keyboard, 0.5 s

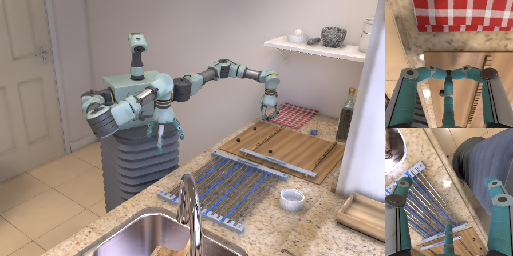R -101 686 1357, 0 100 0, 11 0 99, 142, tips 0 -82 147, 71 41 147, -71 41 147. L 444 827 1937, 0 100 0, 99 0 -12, 12, tips 0 14 132, 12 -7 132, -12 -7 132. Base. Camera 1128, 1 42 91, 100 -2 0

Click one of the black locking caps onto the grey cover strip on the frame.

L> a5 r5 s116 q1 x12
